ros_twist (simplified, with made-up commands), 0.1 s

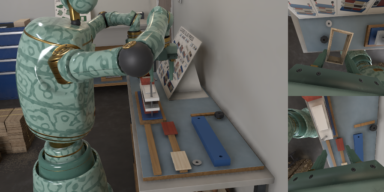R 439 -193 210, 0 1 -100, 100 -2 0, 60. L 381 286 145, 1 0 -100, -30 -95 0, 55. Base. Camera 279 -1198 572, 8 92 -39, 99 -11 -5

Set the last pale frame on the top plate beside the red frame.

right_twist: {linear: {x: 0.035, y: -0.164, z: -0.163}, angular: {x: 0.00, y: 0.00, z: 0.00}}
right_gripper: {position: 0.060}
left_twist: {linear: {x: 0.000, y: -0.071, z: 0.210}, angular: {x: 0.01, y: 0.00, z: -0.75}}
left_gripper: {position: 0.047}
cmd_vel: {linear: {x: 0.000, y: 0.000}, angular: {z: 0.00}}
